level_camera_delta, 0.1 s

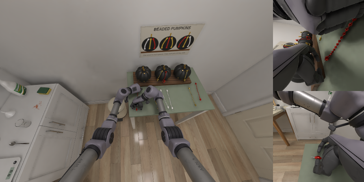R 1 760 256, -3 87 -49, -96 11 27, 11, tips 15 29 109, 22 65 110, 5 44 74, -11 40 66, -27 38 60. L 1 744 461, 3 73 68, -98 15 -12, 11, tips 15 -28 108, 22 -64 110, 5 -43 74, -11 -40 66, -27 -38 59. Base. Head 0 60. Camera 1592, 0 87 50, 100 0 0

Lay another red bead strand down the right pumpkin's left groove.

R500501502500500500501t500500500i499500500m500500500r500500500l500500500 L500500500500500500501t500501500i500500500m500500500r500500500l500500500 B500500500
